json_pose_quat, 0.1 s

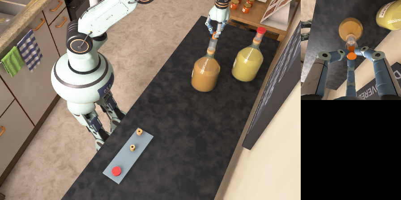R 533 361 1126, 1 1 -100, 100 -6 1, 17, tips 0 -14 146, 15 9 146, -16 9 146. Base. Camera 705 -703 1945, -27 54 -80, 90 44 0
{"arm": {"position": [0.533, 0.361, 1.126], "rotation": [0.001, 0.727, 0.686, 0.006], "gripper": 0.017, "thumb": [0.000, -0.014, 0.146], "index": [0.015, 0.009, 0.146], "middle": [-0.016, 0.009, 0.146]}, "base": [0.000, 0.000, 0.000]}

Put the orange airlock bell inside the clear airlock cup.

{"arm": {"position": [0.534, 0.360, 1.117], "rotation": [0.002, 0.727, 0.686, 0.006], "gripper": 0.002, "thumb": [0.000, -0.005, 0.142], "index": [0.003, 0.003, 0.140], "middle": [-0.003, 0.003, 0.139]}}
